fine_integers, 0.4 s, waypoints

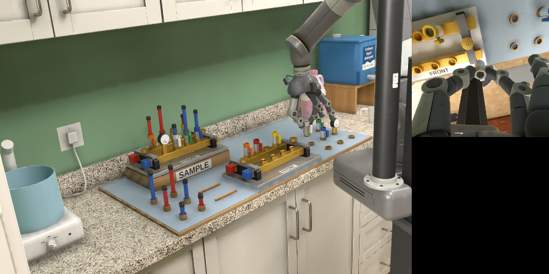R 480 78 1035, 2 -7 -100, 17 -98 7, 14, tips 0 -20 175, 30 95 176, 0 17 177, -30 95 176. Camera -887 789 1502, 92 -23 -31, -27 -96 -9
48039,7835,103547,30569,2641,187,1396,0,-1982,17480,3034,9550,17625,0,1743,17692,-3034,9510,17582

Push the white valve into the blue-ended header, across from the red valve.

42413,21230,104640,30455,2626,133,59,0,954,16013,3034,9607,17556,0,-2620,15051,-3034,9552,17575
